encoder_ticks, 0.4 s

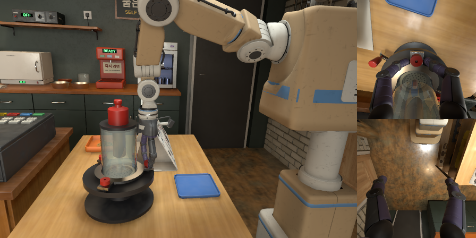R joints 142 4 -117 78 -84 54 63, 384 -139 474, 0 0 -100, 0 100 0, 126, tips 0 -74 146, 0 74 147. L joints 47 119 -99 119 -40 -3 106, 58 573 134, -1 0 -100, -94 -33 1, 32, tips 0 25 146, 0 -24 146. Torso joints 606. Base. Camera -649 558 480, 96 -11 -27, -10 -99 4
3661,2097,716,2932,1091,2666,2769,126,0,-74,146,0,74,147,2587,3401,925,3406,1597,2010,3259,32,0,25,146,0,-24,146,606,0,0,2048

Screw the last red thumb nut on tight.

3661,2097,716,2932,1091,2665,2769,126,0,-74,146,0,74,147,2599,3401,923,3405,1586,2011,3440,33,0,25,146,0,-25,146,606,0,0,2048
